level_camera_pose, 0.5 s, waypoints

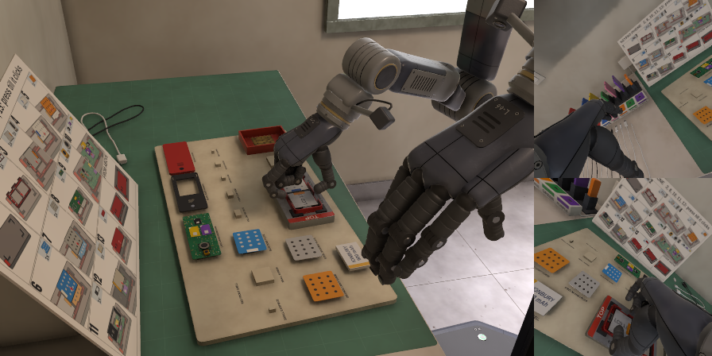R 55 504 722, 0 100 -3, -96 0 -29, 30, tips 16 16 107, 16 78 108, 6 44 73, -10 41 64, -21 39 59. L 149 300 365, 0 100 0, 96 0 27, 96, tips 15 12 123, 21 -106 124, 4 -106 125, -13 -107 122, -28 -104 102. Base. Camera 1350, 0 54 84, 100 0 0
R514626431500600497404500471030t500500500i500500500m500500500r500500500l500500500 L537575341500600500596500527096t500500500i500500500m500500500r500500500l500500500 B500500500

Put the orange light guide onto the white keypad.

R519629391501600501404501471030r500499502l500500501
